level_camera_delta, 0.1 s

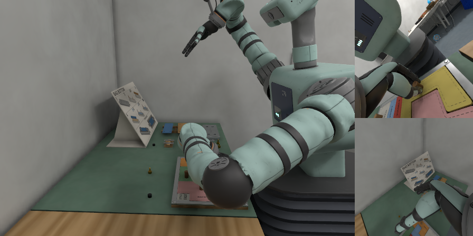R 46 -18 912, -55 70 -47, -33 33 88, 81, tips 13 -10 103, 18 89 104, 3 90 105. L 169 397 711, 18 98 6, -96 19 -20, 6, tips 12 -28 104, 20 -47 106, 5 -47 105. Base. Camera 433, 0 25 97, 100 0 0

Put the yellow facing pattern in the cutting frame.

R500500500 L499501502500500500494t502489497i498508497m500503498 B500500500
